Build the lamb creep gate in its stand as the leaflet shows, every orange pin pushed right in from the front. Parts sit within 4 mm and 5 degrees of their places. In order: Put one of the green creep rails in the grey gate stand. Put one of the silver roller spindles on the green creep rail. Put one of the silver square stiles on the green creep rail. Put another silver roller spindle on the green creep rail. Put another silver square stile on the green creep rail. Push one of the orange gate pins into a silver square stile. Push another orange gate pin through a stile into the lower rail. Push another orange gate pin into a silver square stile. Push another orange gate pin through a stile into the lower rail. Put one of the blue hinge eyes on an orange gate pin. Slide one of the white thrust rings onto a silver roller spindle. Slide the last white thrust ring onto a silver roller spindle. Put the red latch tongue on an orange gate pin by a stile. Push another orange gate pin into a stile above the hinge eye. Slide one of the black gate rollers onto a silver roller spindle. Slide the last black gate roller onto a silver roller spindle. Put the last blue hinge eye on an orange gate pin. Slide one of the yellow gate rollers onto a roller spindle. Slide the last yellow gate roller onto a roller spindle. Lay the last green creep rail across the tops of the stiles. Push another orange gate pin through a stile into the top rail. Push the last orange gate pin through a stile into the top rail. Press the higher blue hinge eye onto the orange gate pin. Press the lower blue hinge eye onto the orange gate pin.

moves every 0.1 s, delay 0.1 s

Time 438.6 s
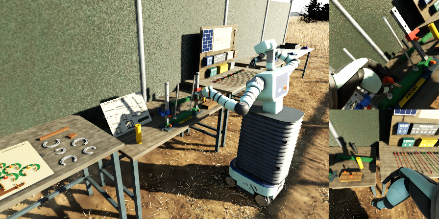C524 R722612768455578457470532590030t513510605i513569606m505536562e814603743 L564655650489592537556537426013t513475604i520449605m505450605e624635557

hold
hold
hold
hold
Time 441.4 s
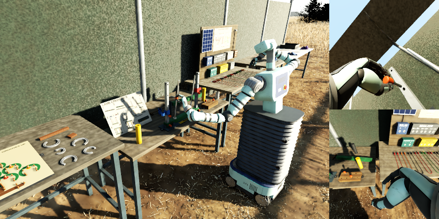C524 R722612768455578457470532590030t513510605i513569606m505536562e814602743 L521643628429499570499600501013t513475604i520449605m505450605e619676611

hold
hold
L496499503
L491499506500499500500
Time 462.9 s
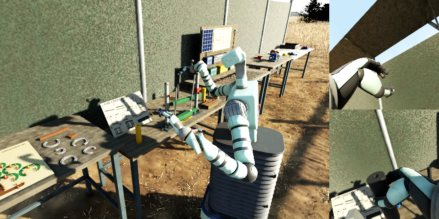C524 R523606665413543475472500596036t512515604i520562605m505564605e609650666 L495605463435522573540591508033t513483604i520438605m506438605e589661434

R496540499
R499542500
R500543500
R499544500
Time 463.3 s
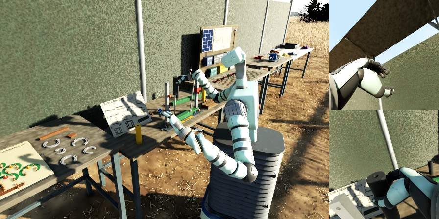C524 R521625665413543475472500596036t512515604i520562605m505564605e617662661 L495605463435522573540591508033t513483604i520438605m506438605e589661434

R499544500
R500544500
R500543500e520517487
R499543500e518514488
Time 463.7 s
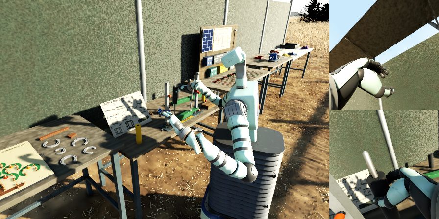C524 R520646665413543475472500596036t512515604i520562605m505564605e626672654 L495605463435522573540591508033t513483604i520438605m506438605e589661434

R499543500e516514487
R500544500e514513486
R500541500e511511487
R500535500e508509489
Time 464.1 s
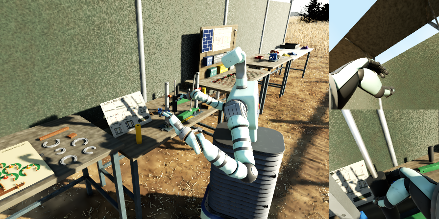C524 R519666665413543475472500596036t512515604i520562605m505564605e632677648 L495605463435522573540591508033t513483604i520438605m506438605e589661434

R501524500e505506492
R501512501e502503496
R501504501e501501499
hold
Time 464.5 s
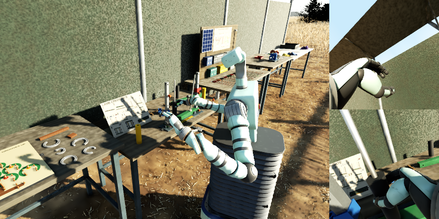C524 R519676665413543475472500596036t512515604i520562605m505564605e634679646 L495605463435522573540591508033t513483604i520438605m506438605e589661434

hold
Rt502513498i500493499m500493498
Rt501505499i500497499m500497499
Rt500499500i500501500m500501500
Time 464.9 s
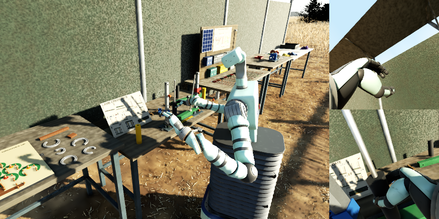C524 R519676665413543475472500596036t513515604i520562605m505564605e634679646 L495605463435522573540591508033t513483604i520438605m506438605e589661434

hold
Rt500499500i500502500m500502500
Rt500498500i500503500m500503500
Rt500496500i500505500m500505500
Rt500490500i500510500m500509500
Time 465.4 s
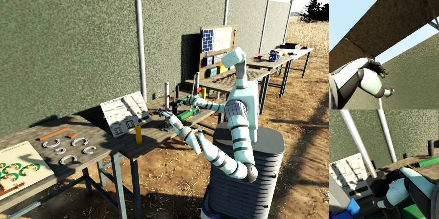C524 R519676665413543475472500596043t513511604i520566605m505568605e634679646 L495605463435522573540591508033t513483604i520438605m506438605e589661434

Ri500510500m500509500
Rt500493500
hold
hold
hold
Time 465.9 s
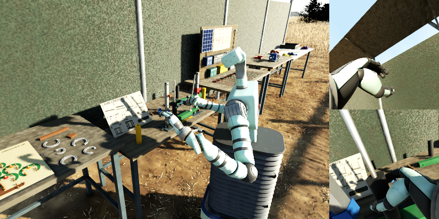C524 R519676665413543475472500596062t513502604i520576605m505576605e634679646 L495605463435522573540591508033t513483604i520438605m506438605e589661434

R505499501
R510499503
R519498506
R528499508
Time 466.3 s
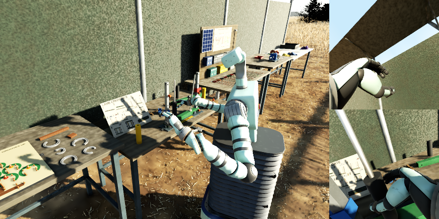C524 R523676666413543475472500596062t513502604i520576605m505576605e638679646 L495605463435522573540591508033t513483604i520438605m506438605e589661434

R533503511498502502500
R536508513496505503500
R539514516494508505500e536503484
R543518519491511506500
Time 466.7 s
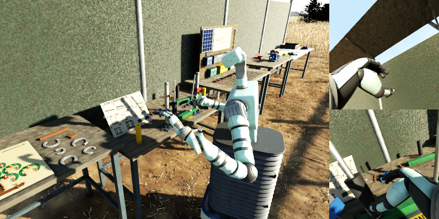C524 R539680672410538479479504598062t513502604i520576605m505576605e654679642 L495605463435522573540591508033t513483604i520438605m506438605e589661434

R545517521490512506500
R545513523491512505500
R545508526492513504500
R545503527493512503500
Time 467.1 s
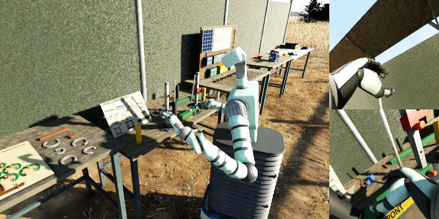C524 R559686682405529492497517598062t513502604i520576605m505576605e668680632 L495605463435522573540591508033t513483604i520438605m506438605e589661434

R544498528494512502500e525491494
R543495530494512501500e523489498
R541492532495511500500
R538489533496510499500
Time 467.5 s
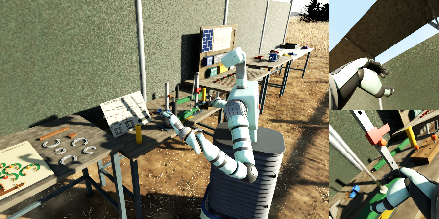C524 R578684696404527506513526596062t513502604i520576605m505576605e679675630 L495605463435522573540591508033t513483604i520438605m506438605e589661434

R535487535497510498500
R533485537499511497500
R529484540500511496500e505487514
R525485542501510496500e501487519
